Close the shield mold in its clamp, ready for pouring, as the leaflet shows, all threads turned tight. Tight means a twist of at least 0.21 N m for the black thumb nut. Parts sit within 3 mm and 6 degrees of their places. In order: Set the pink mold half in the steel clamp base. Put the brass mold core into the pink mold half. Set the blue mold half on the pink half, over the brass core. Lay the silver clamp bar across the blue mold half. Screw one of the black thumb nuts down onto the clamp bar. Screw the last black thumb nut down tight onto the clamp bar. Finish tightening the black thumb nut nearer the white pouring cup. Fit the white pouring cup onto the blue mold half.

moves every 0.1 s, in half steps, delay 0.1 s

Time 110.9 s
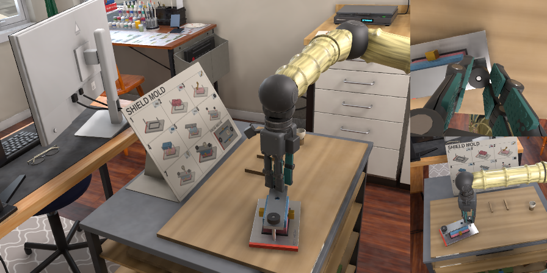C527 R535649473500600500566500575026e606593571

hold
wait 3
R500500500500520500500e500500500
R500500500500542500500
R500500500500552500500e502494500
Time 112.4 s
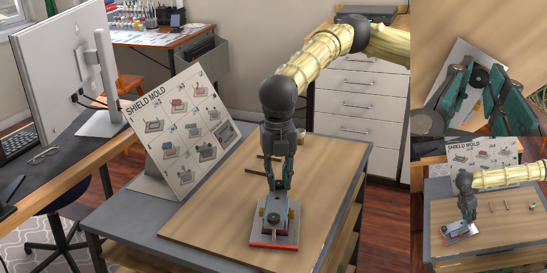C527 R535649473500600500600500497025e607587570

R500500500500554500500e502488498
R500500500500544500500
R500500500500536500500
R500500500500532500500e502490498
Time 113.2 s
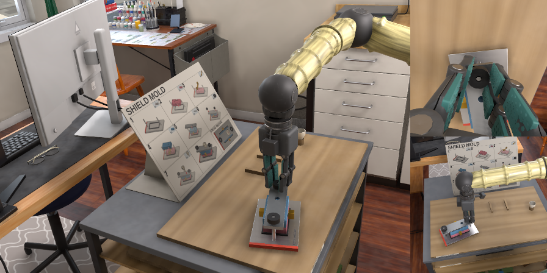C527 R535649473500600500578500438025e608583569

R500500500500532500500
R500500500500532500500
R500500500500532500500e502496500
R500500500500532500500
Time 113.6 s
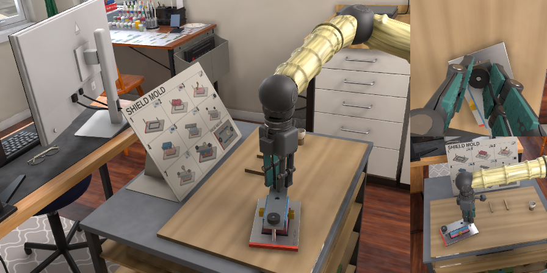C527 R535649473500600500562500421025e608580568

R500500500500532500500
R500500500500532500500
R500500500500530500500e500492496
R500500500500530500500
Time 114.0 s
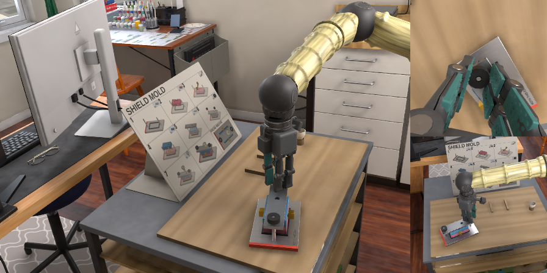C527 R535649473499600500541500409025e609578568

R500500500500532500500e500492496
R500500500500534500500
R500500500500532500500e500492496
R500500500500532500500
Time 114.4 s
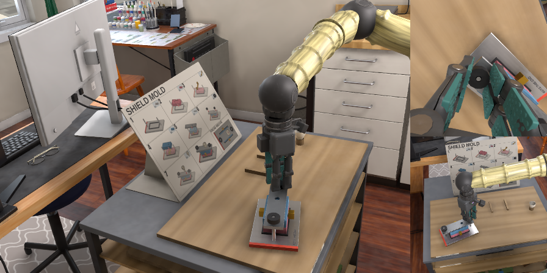C527 R535649473499600500521500402024e609576567

R500500500500532500500
R500500500500532500500e501490494
R500500500500532500500
R500500500500532500500e500492496
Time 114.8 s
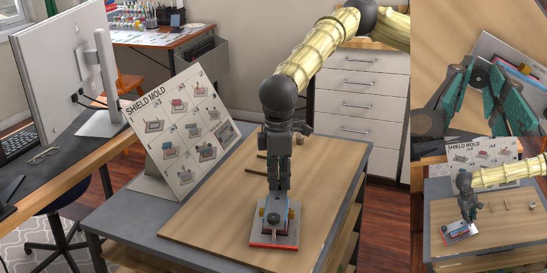C527 R535649473499600500494500400024e610574567

R500500500500530500500
R500500500500522500500
R500500500500516500500
R500500500500512500500
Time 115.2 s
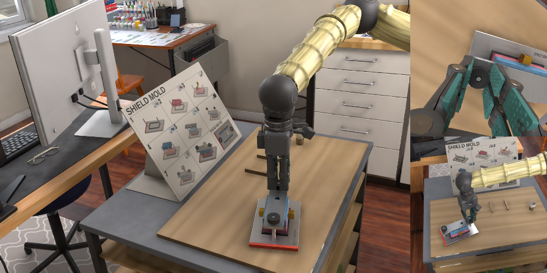C527 R535649473500600500474500403024e610572566

R500500500500512500500
R500500500500510500500e498502498
R500500500500512500500e498502498
R500500500500520500500
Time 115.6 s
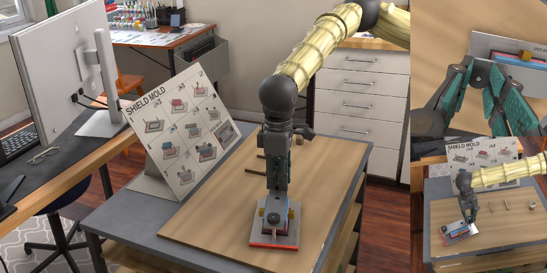C527 R535649473499600500466499406024e610571565

R500500500500528500500
R500500500500522500500e500494496
R500500500500516500500
R500500500500512500500
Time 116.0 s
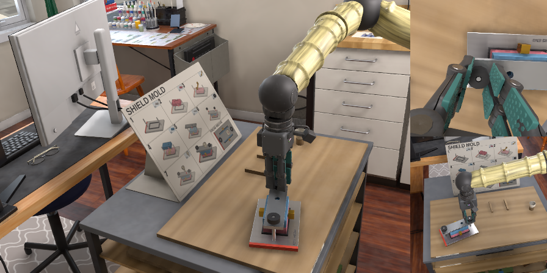C527 R535649473500600500452499412024e611570565

R500500500500514500500
R500500500500498500500
hold
hold
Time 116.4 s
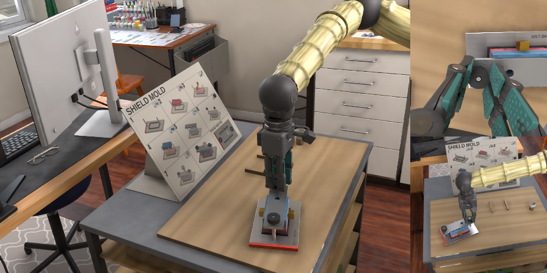C527 R535649473500600500449499414025e611569565

hold
hold
R500498500500500500527
hold
R500496500
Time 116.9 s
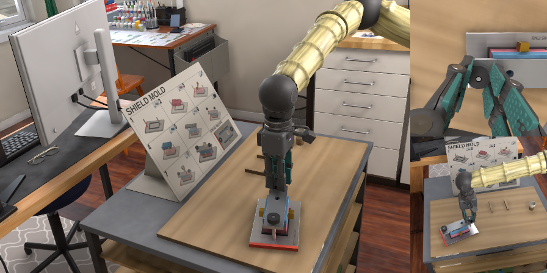C527 R535649473500600500449499414029e611569565

R500492500
R502472504500498500500e508492505
R506454517500492500500e517488516
R521454554500468500500e536496550
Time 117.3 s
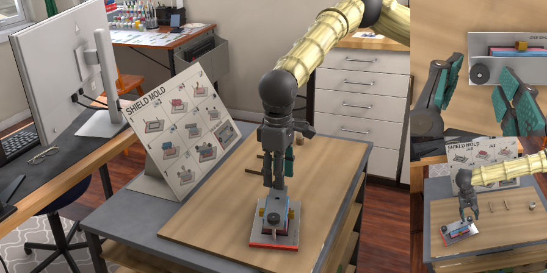C527 R535645474500600499450499413052e611568565

R533466594500440500500e555510581
R541482620500426500500e569522599
R546492629500422500500e577532604
R548498629502420498500e579538600
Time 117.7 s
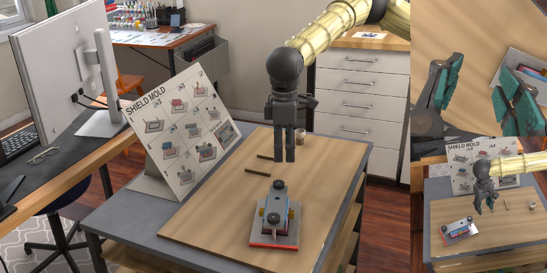C527 R543639495499600499493499400052e623569580

R546504631502418498500e584538592
R546508631500418498500e588542587
R546512629500420500500e591546581
R546516629502420500500e592546573
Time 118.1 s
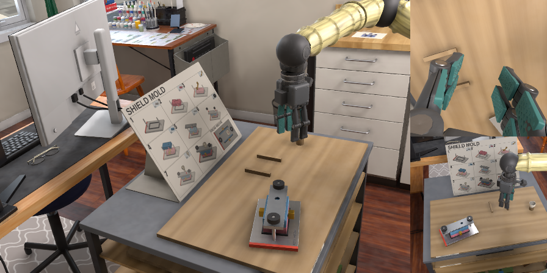C527 R553639523499600499551500414052e641578601

R544520627502420500500e590546565
R541526614502426498500e583542554
R535530598502436498500e572538543
R524532571502454498500e550532529
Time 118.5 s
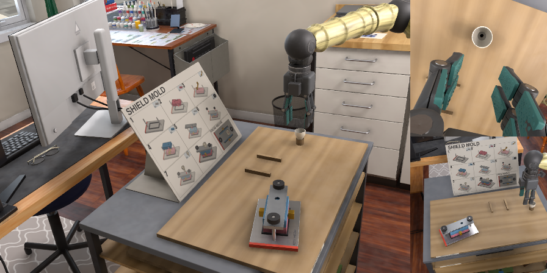C527 R563644549499600499590501455052e661588615

R514530543502470500500
R506520519500484500500
hold
hold
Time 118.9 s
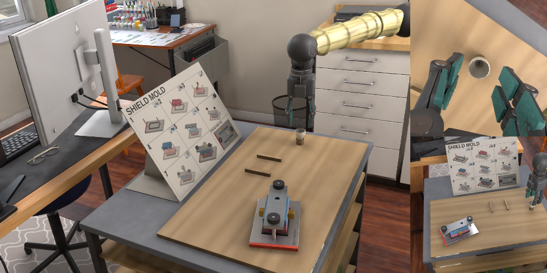C527 R566649557499600499597501474052e669593620

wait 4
R500500498
hold
hold
R500516500
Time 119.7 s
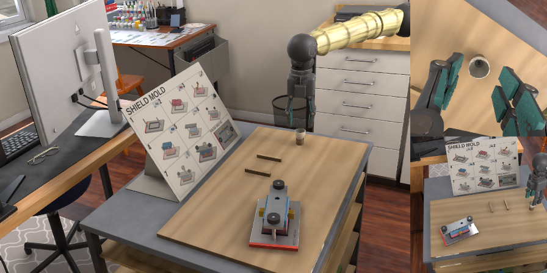C527 R566649557499600499597501474052e669593620

R500530498502500500500
R500536498
R500534498e496520502
R500524500
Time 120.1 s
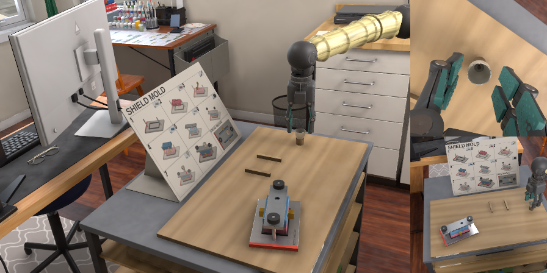C527 R566655557499600500597501474052e668594620

R500516500
hold
hold
hold
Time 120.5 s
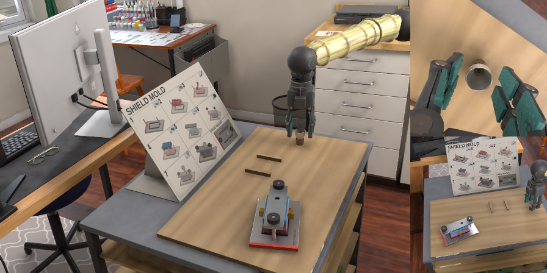C527 R566658557499600500597501474052e668597620

hold
R500500500500500500478
hold
hold
hold
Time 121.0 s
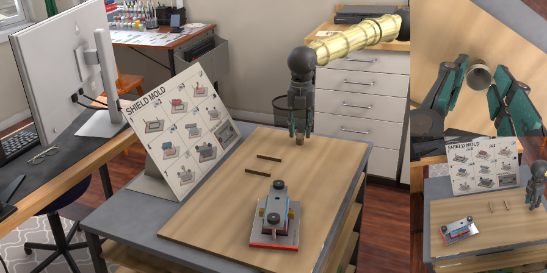C527 R566658557499600500597501474032e668597620

R500482498
R500452498e500480496
R492430475e485470489
R478424438e456458474
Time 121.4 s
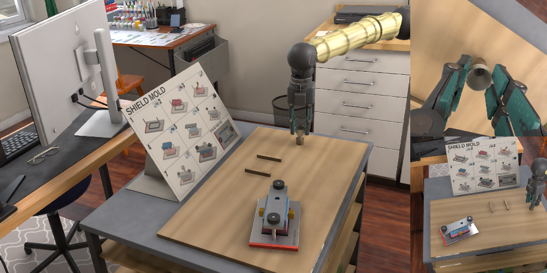C527 R566654557499600500597501474032e669595620

R465434402e426454457
R461448382e411462447
R457462375e405468441
R458472373500498500500e406470435
